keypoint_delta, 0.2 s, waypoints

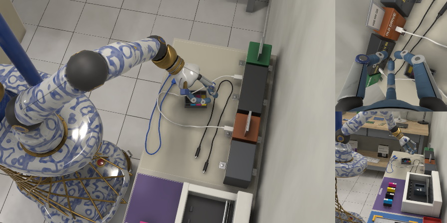R 97 1183 614, 70 64 -32, -59 77 25, 17, tips 0 -17 146, 14 8 146, -14 8 146. Base. Camera 1303, -3 90 43, 100 4 0

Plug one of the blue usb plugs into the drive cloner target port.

R504489530470535499471519501t500501500i499499500m501499500
